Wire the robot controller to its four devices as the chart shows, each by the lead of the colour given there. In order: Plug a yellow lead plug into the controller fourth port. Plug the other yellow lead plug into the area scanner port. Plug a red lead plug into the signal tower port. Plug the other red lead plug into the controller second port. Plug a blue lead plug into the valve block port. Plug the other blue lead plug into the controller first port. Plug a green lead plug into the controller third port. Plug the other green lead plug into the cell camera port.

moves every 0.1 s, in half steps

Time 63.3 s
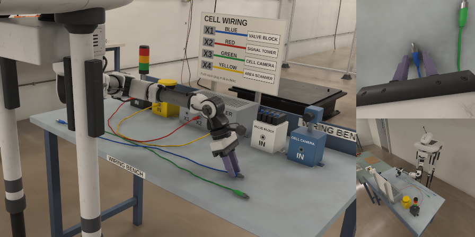C519 R557643534538590478449500414032e454585590

R500500500500500500468
hold
hold
hold
hold
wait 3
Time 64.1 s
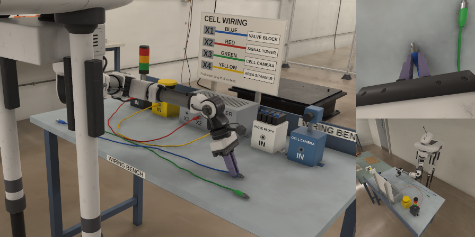C519 R557643534538590478449500414013e454585590

R500488500500498500500
R500466500500494500500
R501450504500486500500
R503444510500474500500
R507446515500466500500
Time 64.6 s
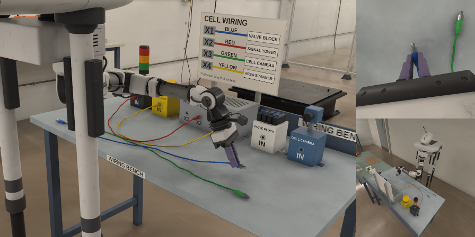C519 R557633535540590482460500408013e454581591

R509450522500462500500e506468505
R513456529500462500500
R516464539500464500500
R519474548500464500500
R523484554500462500500
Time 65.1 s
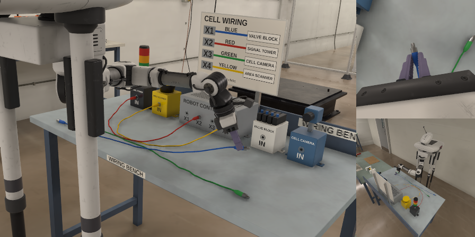C519 R561622544544590497494500400013e456575592

R524492555500462500500
R521496554500464500500e512490498
R521498554500464500500e516488497
R522500556500462500500
R522502556500462500500
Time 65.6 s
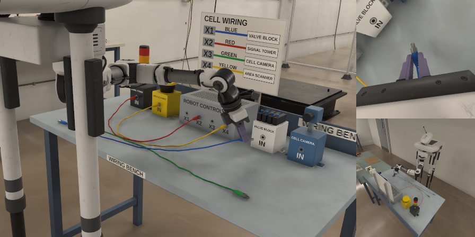C519 R567621559542590512529499404013e460574591

R522502556502462499500
R523504554502464499500
R522510552500464500500e527496492
R524518549500462500500
R523524545500462500500
